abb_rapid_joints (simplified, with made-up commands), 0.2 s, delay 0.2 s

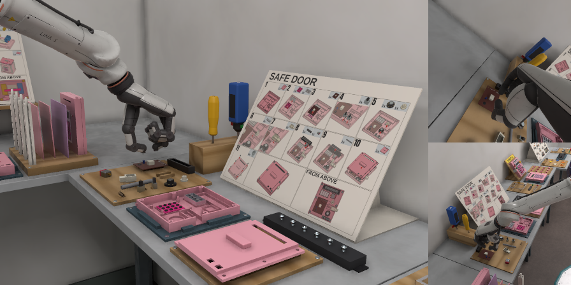R joints 30 19 94 -38 43 34, 624 -373 46, 0 0 -100, 54 -84 0, 5, tips 24 47 155, 25 86 157, 9 62 106, -14 57 93, -31 55 84. Torso joints 285. Base. Camera -509 -517 362, 97 -2 -25, -2 -100 1
MoveAbsJ [30.1,18.9,93.7,-37.9,42.6,33.5], v10, fine, tool0;
g_MoveTo 5.4;
Set_thumb [24.1,47.1,155.0];
Set_index [25.3,86.1,156.8];
Set_middle [9.3,61.5,105.7];
Set_ring [-14.1,57.1,93.4];
Set_little [-30.7,55.0,84.3];
Set_torso [284.9];
Set_base [0.0,0.0,0.0];

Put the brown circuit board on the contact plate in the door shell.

MoveAbsJ [30.1,19.0,93.7,-37.8,42.3,33.7], v10, fine, tool0;
g_MoveTo 5.0;
Set_thumb [24.1,47.2,155.0];
Set_index [24.9,85.6,156.9];
Set_middle [9.2,61.5,105.8];
Set_ring [-14.2,57.2,93.6];
Set_little [-30.4,55.0,84.3];
Set_base [0.1,0.1,0.0];
